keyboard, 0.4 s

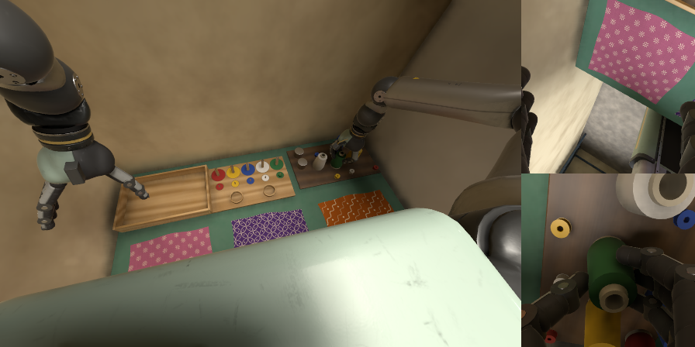R 348 616 440, 0 100 1, -53 -1 85, 36, tips 0 -24 144, 23 16 145, 0 30 147, -23 20 145. L -336 347 130, -22 91 -36, 82 37 43, 126, tips 0 76 145, 23 -74 147, 0 -74 147, -23 -74 147. Base. Head -12 60. Camera 1495, 0 87 50, 100 0 0

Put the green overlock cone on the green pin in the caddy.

R> r29 q1 x15
